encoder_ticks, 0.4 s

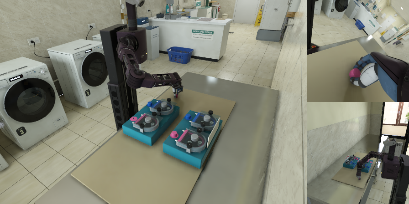R joints 64 52 -89 108 98 -50 -51, 397 -97 26, 0 0 -100, -9 100 0, 22, tips 13 22 104, 20 56 105, 5 56 105, -8 33 52, -17 33 47. Torso joints 735. Base. Camera 718 -1154 691, -36 76 -55, 92 40 -5
2776,2643,1040,3271,3158,1482,1465,22,13,22,104,20,56,105,5,56,105,-8,33,52,-17,33,47,735,0,0,2048

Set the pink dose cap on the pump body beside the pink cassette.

2830,2702,1076,3348,3186,1433,1526,6,14,33,101,19,49,103,5,51,103,-8,34,49,-17,33,45,735,0,0,2048
